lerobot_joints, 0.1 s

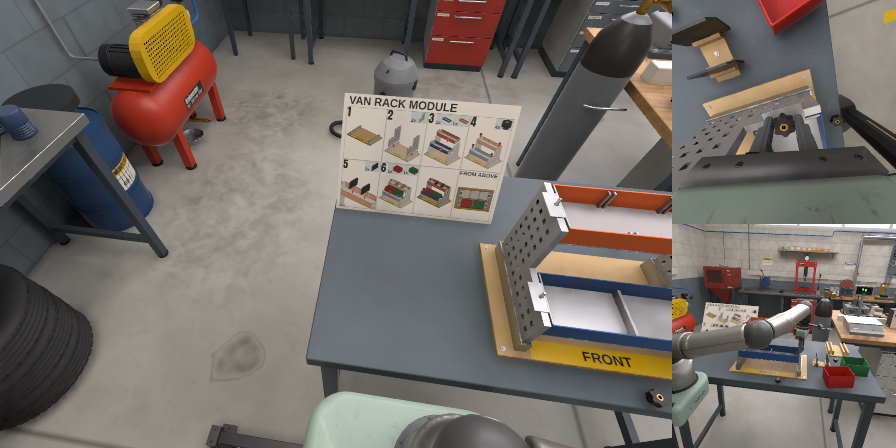R joints 101 74 90 81 -74 93 -97, 336 -517 137, 0 0 -100, -98 22 0, 30. Torso joints 589. Base. Camera 8 161 682, 62 9 -78, 14 -99 0
{"j1.pos": 100.7, "j2.pos": 74.0, "j3.pos": 90.4, "j4.pos": 81.1, "j5.pos": -74.1, "j6.pos": 93.0, "j7.pos": -96.7, "grip.pos": 27, "t1.pos": 588.9, "forward.pos": 0.0, "left.pos": 0.0, "turn_left.pos": 0.0}

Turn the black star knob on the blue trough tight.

{"j1.pos": 100.9, "j2.pos": 72.3, "j3.pos": 88.5, "j4.pos": 81.2, "j5.pos": -72.1, "j6.pos": 91.4, "j7.pos": -72.2, "grip.pos": 1, "t1.pos": 588.3, "forward.pos": 0.0, "left.pos": -0.1, "turn_left.pos": 0.0}
